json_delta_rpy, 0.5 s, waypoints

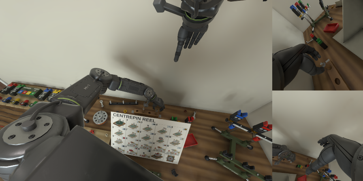R 471 59 1410, 0 0 -100, 100 0 0, 81, tips 13 -10 103, 18 89 104, 3 90 105, -11 90 102, -24 88 86. L 524 76 924, 0 0 -100, -32 95 0, 29, tips 12 -18 104, 20 -60 105, 6 -60 105, -8 -34 55, -18 -33 50. Base. Head 28 50. Camera 122 38 1586, 56 30 -77, 47 -88 0

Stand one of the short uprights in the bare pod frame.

{"right": {"position": {"x": 0.2, "y": -0.1, "z": -0.1}, "rotation": {"roll": 0.0, "pitch": 0.1, "yaw": 0.0}}, "left": {"position": {"x": -0.5, "y": 0.5, "z": -37.3}, "rotation": {"roll": 0.0, "pitch": -0.1, "yaw": 0.0}, "thumb": {"thumb_x": 0.1, "thumb_y": 0.2, "thumb_z": 0.0}, "middle": {"middle_x": 0.0, "middle_y": 0.8, "middle_z": -0.1}, "ring": {"ring_x": 0.0, "ring_y": -0.1, "ring_z": -0.1}, "little": {"little_x": 0.2, "little_y": 0.0, "little_z": 0.1}}}
